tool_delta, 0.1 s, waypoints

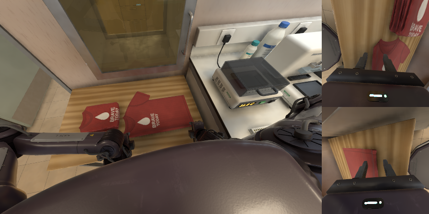R 181 598 217, -4 82 57, 15 57 -81, 46. L -178 597 153, -9 82 57, -15 -57 80, 46. Base. Camera 643, 0 86 52, 100 0 0

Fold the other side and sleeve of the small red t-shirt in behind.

R500497491500500500500 L499503490501501501500 B499500500
